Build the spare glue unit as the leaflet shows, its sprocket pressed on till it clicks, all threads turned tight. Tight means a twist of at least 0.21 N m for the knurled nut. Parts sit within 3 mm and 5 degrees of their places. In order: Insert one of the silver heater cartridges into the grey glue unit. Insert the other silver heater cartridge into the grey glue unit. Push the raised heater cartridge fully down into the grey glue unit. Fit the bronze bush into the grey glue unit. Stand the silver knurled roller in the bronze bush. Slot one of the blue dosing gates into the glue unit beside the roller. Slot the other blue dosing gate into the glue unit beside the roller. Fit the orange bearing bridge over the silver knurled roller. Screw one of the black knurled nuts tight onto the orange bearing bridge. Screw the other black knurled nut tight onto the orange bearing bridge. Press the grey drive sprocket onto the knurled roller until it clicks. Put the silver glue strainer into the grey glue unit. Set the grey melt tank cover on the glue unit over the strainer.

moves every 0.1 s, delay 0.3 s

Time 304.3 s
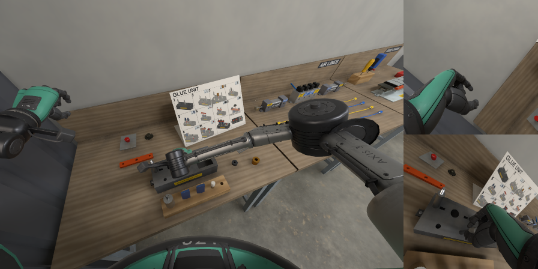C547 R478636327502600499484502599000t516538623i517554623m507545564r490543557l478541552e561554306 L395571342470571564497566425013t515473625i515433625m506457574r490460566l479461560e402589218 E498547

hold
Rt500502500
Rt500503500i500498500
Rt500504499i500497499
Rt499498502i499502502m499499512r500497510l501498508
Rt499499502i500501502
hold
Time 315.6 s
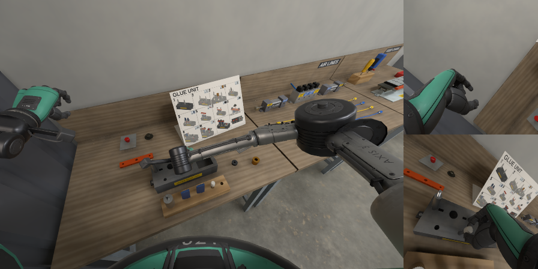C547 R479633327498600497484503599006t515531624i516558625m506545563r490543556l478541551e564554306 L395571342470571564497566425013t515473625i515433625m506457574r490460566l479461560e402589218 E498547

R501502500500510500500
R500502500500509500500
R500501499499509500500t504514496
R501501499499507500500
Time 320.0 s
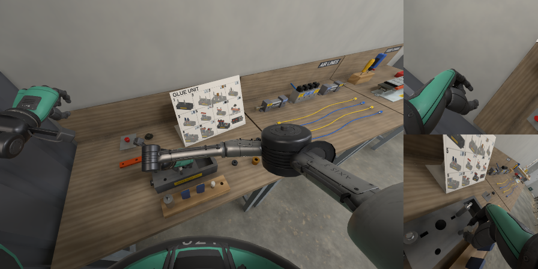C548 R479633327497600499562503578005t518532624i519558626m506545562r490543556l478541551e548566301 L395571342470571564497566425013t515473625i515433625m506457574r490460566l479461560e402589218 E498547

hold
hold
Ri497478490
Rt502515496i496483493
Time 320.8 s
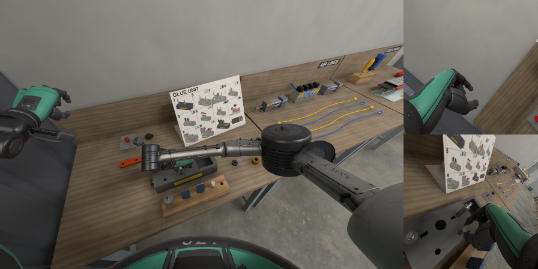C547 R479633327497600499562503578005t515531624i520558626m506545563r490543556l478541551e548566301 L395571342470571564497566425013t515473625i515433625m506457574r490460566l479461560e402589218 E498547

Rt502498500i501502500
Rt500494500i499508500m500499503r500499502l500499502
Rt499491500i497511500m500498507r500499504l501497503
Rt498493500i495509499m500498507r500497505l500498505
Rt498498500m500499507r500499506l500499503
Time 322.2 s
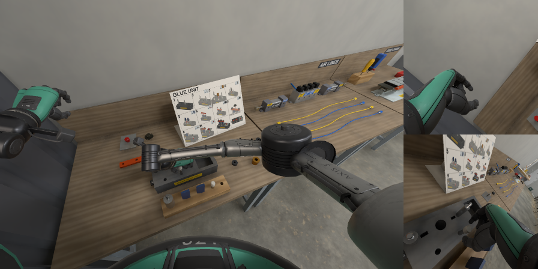C547 R479633327497600499562503578020t515522624i515572626m506543574r490541565l479539558e548566301 L395571342470571564497566425013t515473625i515433625m506457574r490460566l479461560e402589218 E498547

R500492500
R500497500
hold
hold
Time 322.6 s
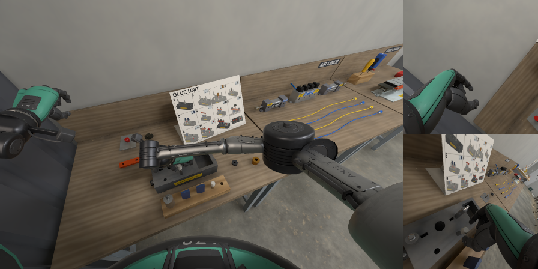C547 R479628327497600499562503578020t515522624i515572626m506543574r490540566l479539559e548564302 L395571342470571564497566425013t515473625i515433625m506457574r490460566l479461560e402589218 E498547

hold
Rt500496501i501505501m500500505
Rt500486502i501516502m499505522
Rt500474501i503526501m498527544
Rt500471498i505526498m498551545
Rt500478497i506519497m501553529
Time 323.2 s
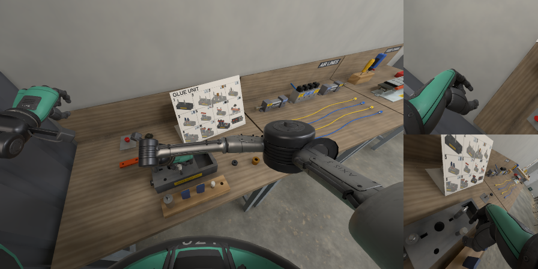C547 R479628327497600499562503578023t515520625i515574626m506543576r490540566l479539559e548564302 L395571342470571564497566425013t515473625i515433625m506457574r490460566l479461560e402589218 E498547

Ri506510498m502540509
Rm502520501
hold
Rt500503501i501495501m500497500
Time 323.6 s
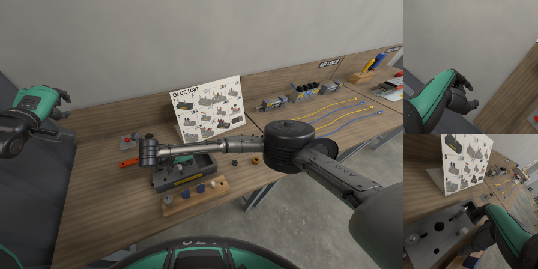C547 R479628327497600499562503578094t515490624i521604625m505593626r490540566l479539559e548564302 L395571342470571564497566425013t515473625i515433625m506457574r490460566l479461560e402589218 E498547

Rt500508501i500490501m500489499
Rt500514502i500485501
Rt500514501i500488500m500489500
Rt500511500i500489500m500488500
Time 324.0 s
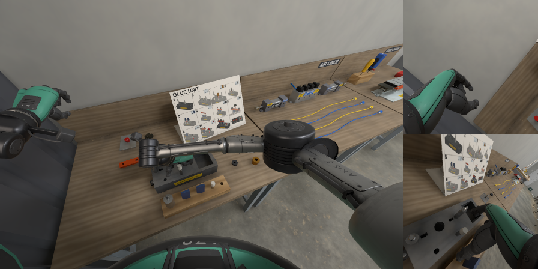C547 R479628327497600499562503578096t515488623i524605625m506605626r490540566l479539559e548564302 L395571342470571564497566425013t515473625i515433625m506457574r490460566l479461560e402589218 E498547

Rt500510500i500489500m500488501
Rt500510500i500488500m500488500
Rt500511500i500489500m500488500
Rt500509500i500495500m500489500
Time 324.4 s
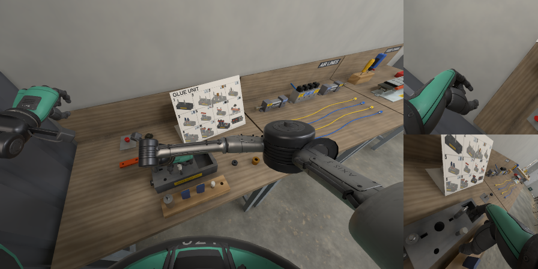C547 R479628327497600499562503578067t515505625i524587626m506588625r490540566l479539559e548564302 L395571342470571564497566425013t515473625i515433625m506457574r490460566l479461560e402589218 E498547

Rt500509500i500495500m500495500
Rt500499500i500498500
Rt500506499i500493499m500496499r500500499l500500499
Rt500503500i500498500m500498500r499500500l500500501
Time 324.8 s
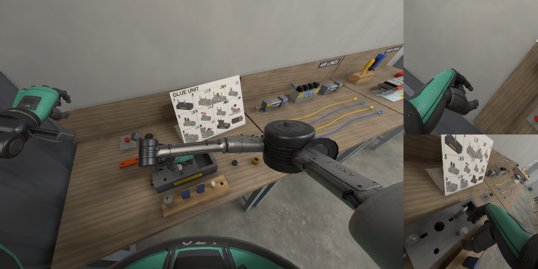C547 R479628327497600499562503578045t515516625i524575626m506575626r490540566l479539559e548564302 L395571342470571564497566425013t515473625i515433625m506457574r490460566l479461560e402589218 E498547

Rt500507499i500497500m500497499r500500499l501500500
Rt501513497i499495499m500494498r500501498l501501498
Rt500501500i500501500m500501500r500500501l501500500
Rt500497501i500502500m500502501r500500501l500500501
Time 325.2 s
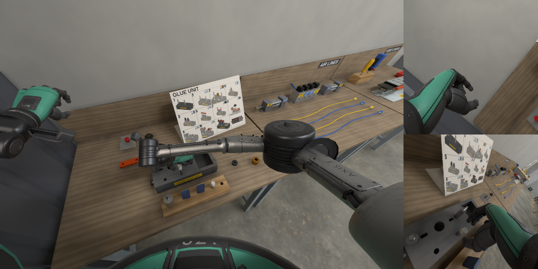C547 R479628327497600499562503578035t515521624i524570625m506571625r490540566l478539559e548564302 L395571342470571564497566425013t515473625i515433625m506457574r490460566l479461560e402589218 E498547

R500502500
R499504500
R499506500t500499500
R499507500
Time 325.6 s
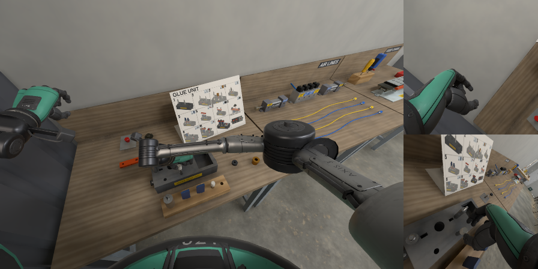C547 R479628327497600499562503578031t515524624i524571625m506571625r490540566l479539559e548564302 L395571342470571564497566425013t515473625i515433625m506457574r490460566l479461560e402589218 E498547

R499507500500501500500
R499507500
R499506500
R499505500
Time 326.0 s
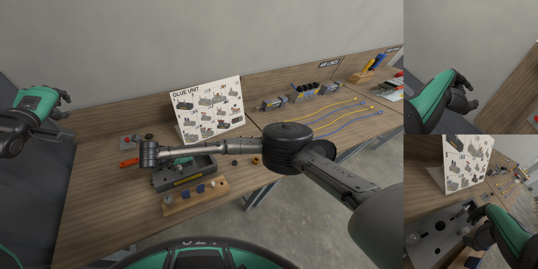C547 R478631327497600499562503578034t515522625i524571625m506571625r490540566l479539560e547565301 L395571342470571564497566425013t515473625i515433625m506457574r490460566l479461560e402589218 E498547

hold
R500501500
hold
hold
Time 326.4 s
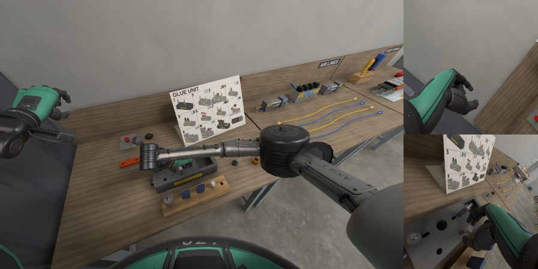C547 R478633327497600499563503578034t515522625i524571625m506571625r490540566l479539560e547566301 L395571342470571564497566425013t515473625i515433625m506457574r490460566l479461560e402589218 E498547

hold
Rt500503500i500498500m500497500
Rt500506500i500496500m500495500
Ri500496500m500495500
Rt500505500i500496500m500495500
Rt500505500i500496500m500495500
Ri500496500m500495500
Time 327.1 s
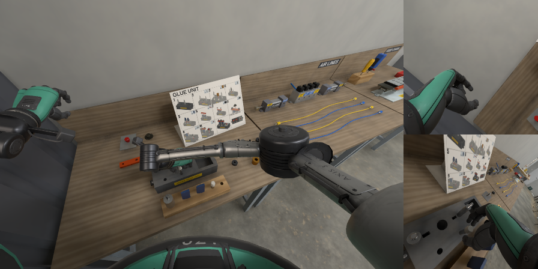C547 R478633327497600499563503578027t515526625i524569625m506568625r490540566l479539560e547566301 L395571342470571564497566425013t515473625i515433625m506457574r490460566l479461560e402589218 E498547

Rt500504500i500496500m500495500
Rt500505500i500495500m500495500
Rt500500499i500495500m500495500
Ri500495500m500497500
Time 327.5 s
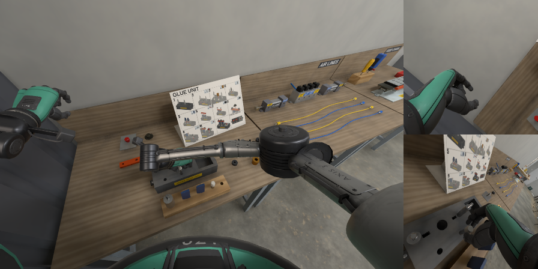C547 R478633327497600499563503578018t515531625i524564625m506563626r490540566l479539560e547566301 L395571342470571564497566425013t515473625i515433625m506457574r490460566l479461560e402589218 E498547

Rt500502499i500499500m500498499
Rt501513497i499497499m500496498r500500499l500500499
Rt502522494i499493497m500492496r500500497l500500497
Rt502525491i498491496m500490495l501500497
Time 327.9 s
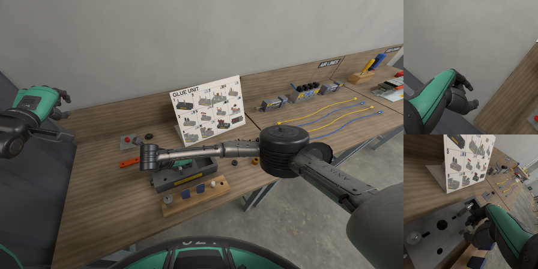C547 R478633327497600499563503578013t515531624i524560626m506559626r490540566l479539560e547566301 L395571342470571564497566425013t515473625i515433625m506457574r490460566l479461560e402589218 E498547

Rt502522492i498489496r500500497
Rm499489495r500500497l501501497
hold
Rr500500497
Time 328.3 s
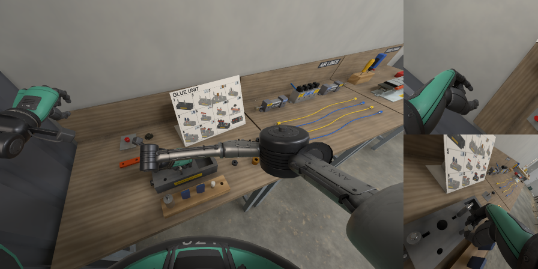C547 R478633327497600499563503578009t516535624i524560625m506558626r490540564l479539557e547566301 L395571342470571564497566425013t515473625i515433625m506457574r490460566l479461560e402589218 E498547

Rr500500497l500500498
hold
Rr500501497l500500498
hold
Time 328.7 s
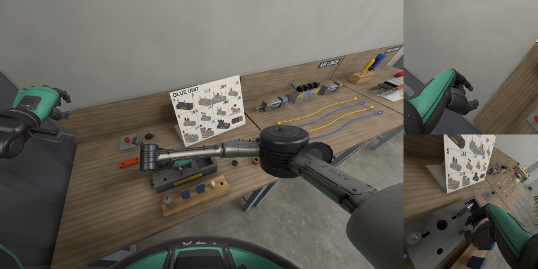C547 R478633327497600499563503578009t515535624i524560625m506558625r490540561l479540555e547566301 L395571342470571564497566425013t515473625i515433625m506457574r490460566l479461560e402589218 E498547

hold
R501499498502500501500r500501499l500501499
R502499497504500502500
R502499497505500503500
R501500496505500503500i498488495r499501499l500501499e505498502
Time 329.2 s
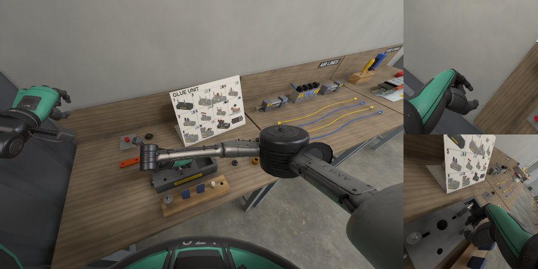C547 R478633327497600499563503578009t515535624i524560625m506558625r490541557l479540552e547566301 L395571342470571564497566425013t515473625i515433625m506457574r490460566l479461560e402589218 E498547

Re502498501
hold
hold
Rt502517494i498491497m500492496r500501500
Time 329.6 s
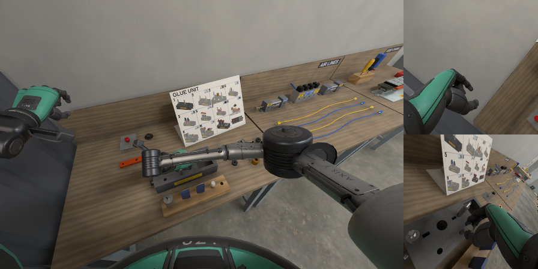C548 R478633326493600506563500578008t515535624i524560625m506557625r490542556l478541551e549566301 L395571342470571564497566425013t515473625i515433625m506457574r490460566l479461560e402589218 E498547

R500499500500499500500
R501500500500496500500
R501501500500493500500t501517494
R500502500500492500500
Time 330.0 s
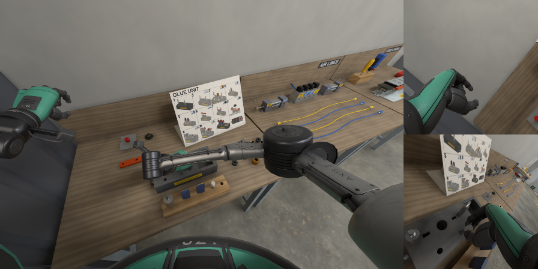C547 R478633326492600506563500578008t515535624i524559625m506557625r490542556l478542551e549566301 L395571342470571564497566425013t515473625i515433625m506457574r490460566l479461560e402589218 E498547

R500502500500492500500
R500501500500491500500t500519493i497489496m500492496
R501501500500492500500t500522492i497487495m500491496
R500501500500495500500t500524490i497486494m499490495
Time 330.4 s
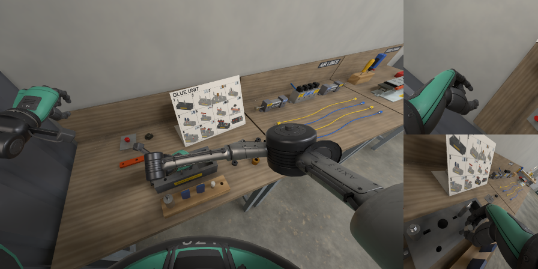C547 R478634326492600506556500583008t517535624i524560625m506557625r490543556l478542551e551566302 L395571342470571564497566425013t515473625i515433625m506457574r490460566l479461560e402589218 E498547

R500502500
hold
Rt499524490i498486495m500491496
R501501500
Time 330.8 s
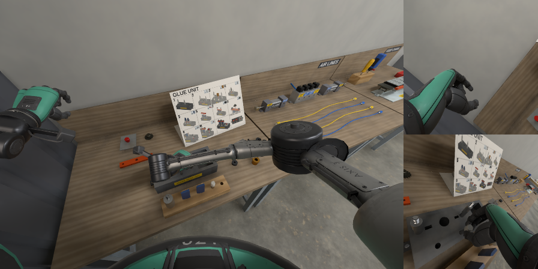C547 R479634326491600505547500588008t517535624i524560625m506556625r490543556l478542551e553565302 L395571342470571564497566425013t515473625i515433625m506457574r490460566l479461560e402589218 E498547

hold
R501501501500499500500
R500502500500496500500
R500502500500494500500
